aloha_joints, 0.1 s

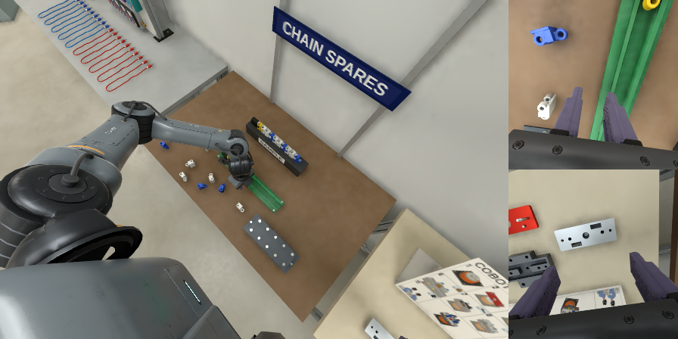R joints -59 124 0 107 -26 2 127, 340 -486 186, 0 0 -100, 0 100 0, 94. L joints 33 50 -70 98 -66 -36 35, 344 268 75, 0 0 -100, 100 2 0, 30. Torso joints 673. Base. Head 47 69. Camera 198 41 921, 25 27 -93, 73 -68 0
[0.570, 0.870, -1.214, 1.713, -1.144, -0.637, 0.604, 0.32, -1.026, 2.156, 0.008, 1.864, -0.455, 0.027, 2.219, 1.00, 0.673, 0.000, 0.000, 0.000, 0.818, 1.199]

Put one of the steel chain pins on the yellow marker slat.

[0.560, 0.747, -1.237, 1.750, -1.222, -0.741, 0.759, 0.32, -1.025, 2.155, 0.007, 1.864, -0.454, 0.028, 2.219, 1.00, 0.673, 0.000, 0.000, 0.000, 0.818, 1.199]
